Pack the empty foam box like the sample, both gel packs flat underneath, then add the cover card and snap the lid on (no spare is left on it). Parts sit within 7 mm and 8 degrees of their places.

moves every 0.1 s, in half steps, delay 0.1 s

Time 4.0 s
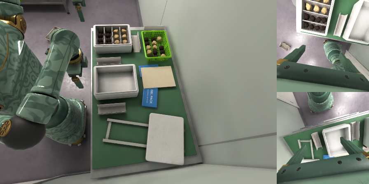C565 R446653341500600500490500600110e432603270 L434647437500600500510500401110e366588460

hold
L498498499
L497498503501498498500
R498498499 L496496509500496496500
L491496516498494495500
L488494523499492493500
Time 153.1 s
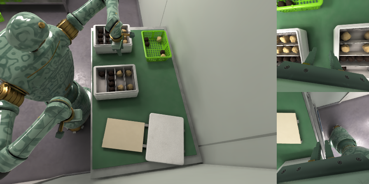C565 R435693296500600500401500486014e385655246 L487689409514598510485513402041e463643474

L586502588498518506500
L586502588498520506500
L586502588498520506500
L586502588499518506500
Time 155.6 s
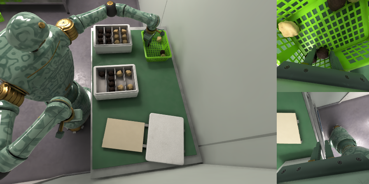C565 R435693296500600500401500486014e385655246 L536722458499600500446500416045e466669479

L500498500501500498497
L500498500501500498496
hold
L497500501500500500497
hold
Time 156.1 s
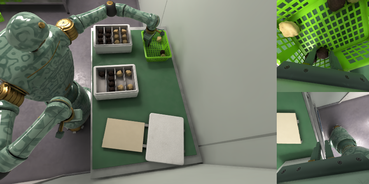C565 R435693296500600500401500486014e385655246 L536722458500600500446501416041e466669479

hold
L500494500
L500470500
L498440499
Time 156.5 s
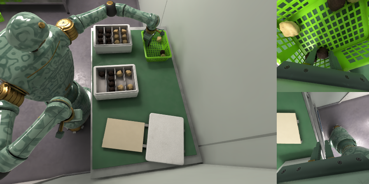C565 R435693296500600500401500486014e385655246 L536721458500600501446500416039e466669479

L495416496500498500500
L490406489500496500500
L472410468500492500500
L451422446499486502500
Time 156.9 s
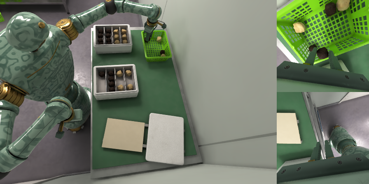C565 R435693296500600500401500486014e385655246 L534703456501600500448500414039e466663478

L437450429499482502500
L427478418499480502500
L422494414499480502500
L420498413499480502500
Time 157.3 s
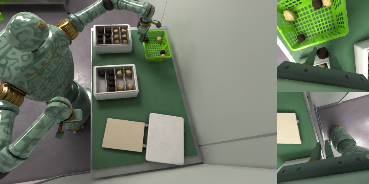C565 R435693296500600500401500486014e385655246 L520694440501600500460501408039e463658480

L422500414499482502500e498478495
L421500411499482502500
L421500411499482502500
L421502411499482502500
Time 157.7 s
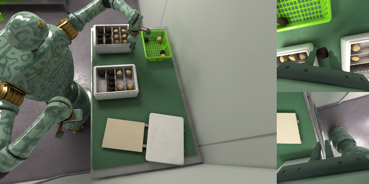C565 R435693296500600500401500486014e385655246 L504694421501600501474501404039e463654480

L421500411497482503500
L421500411497480503500
L420500413499480502500
L420500413499480502500
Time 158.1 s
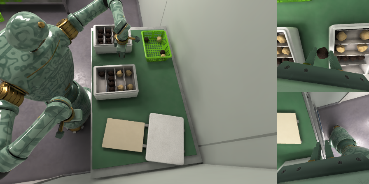C565 R435693296500600500401500486014e385655246 L487694403501600501488501401039e466648473

L419500410499480502500
L419500410497480501500
L421502411497478503500
L425506417497476503500
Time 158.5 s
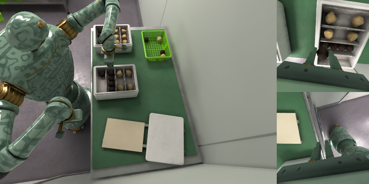C565 R435693296500600500401500486014e385655246 L473694386501600501501501400039e470639458

L441516435499484502500
L458522456499494502500
L479516478
L492506494
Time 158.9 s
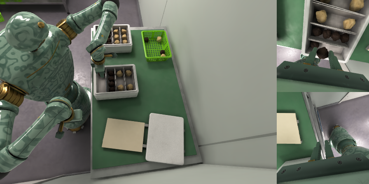C565 R435693296500600500401500486014e385655246 L460697372500600501512501401039e472633443

hold
hold
L500528496
L501554494
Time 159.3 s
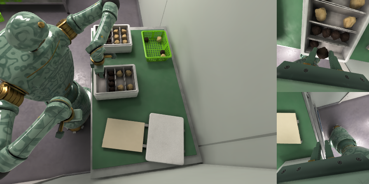C565 R435693296500600500401500486014e385655246 L459698371500600500512500401039e472633442

L499552497
L498536499498500499500
L497518501
hold
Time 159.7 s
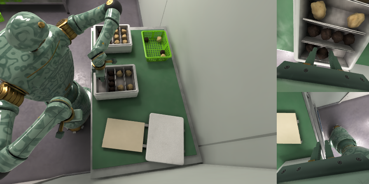C565 R435693296500600500401500486014e385655246 L459708371500600500512500401039e476638440

hold
hold
L498500499500500500503
hold
L503484503
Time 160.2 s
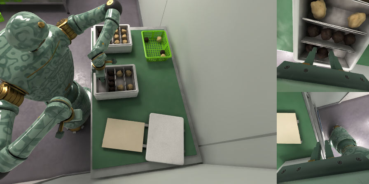C565 R435693296500600500401500486014e385655246 L459709371500600500512500401042e476639440

L509456508
L535450524501508498500
L571466546505522493500e495514552
L597486562506532492500
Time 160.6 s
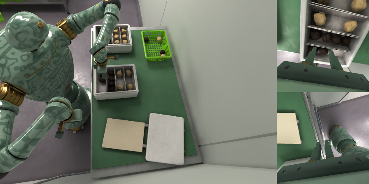C565 R435693296500600500401500486014e385655246 L463702373501600500510500401042e474636444

L606498568507534490500
L604500567508534491500
L604500567508534491500
L606502568507532490500
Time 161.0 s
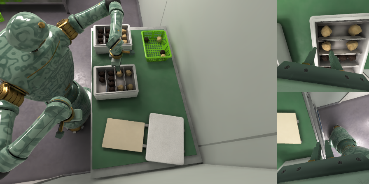C565 R435693296500600500401500486014e385655246 L487700388507600504483505402042e474644457

L606504568507532490500
L606502568507532490500
L607500566505532489500
L607502566503532488500
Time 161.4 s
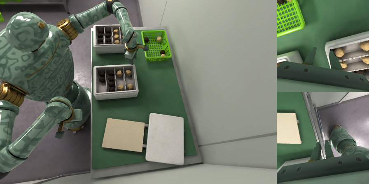C565 R435693296500600500401500486014e385655246 L507701401514599505463510408042e472652465

L607502566501532487500
L605502565502532486500
L605500565502532486500
L605502565502534486500
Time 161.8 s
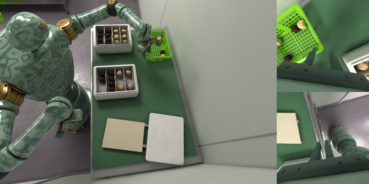C565 R435693296500600500401500486014e385655246 L530701415522598502443514419042e472659469

L606506563502538486500
L592512553503532488500
L571520537501518492500
L544520519
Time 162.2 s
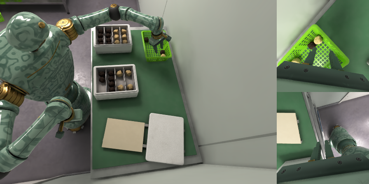C565 R435693296500600500401500486014e385655246 L554703429529596496425520438042e474664466

L518510508502502496500
hold
hold
hold
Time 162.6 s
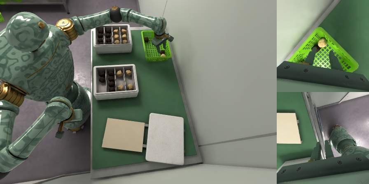C565 R435693296500600500401500486014e385655246 L557705430531595496424522439042e476666463

hold
L507524499501500498504
L517548496
L521560496
L519560497498498499500
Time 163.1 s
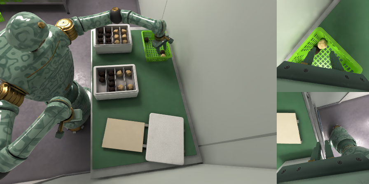C565 R435693296500600500401500486014e385655246 L559710430531595496424523439046e477668462

L513548499
L509532500
L505516498
hold
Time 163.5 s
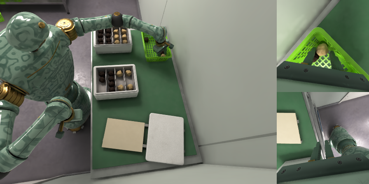C565 R435693296500600500401500486014e385655246 L563721430531595496424522438046e478673459

hold
hold
L499498502500500500497
L500498500500500500496
hold
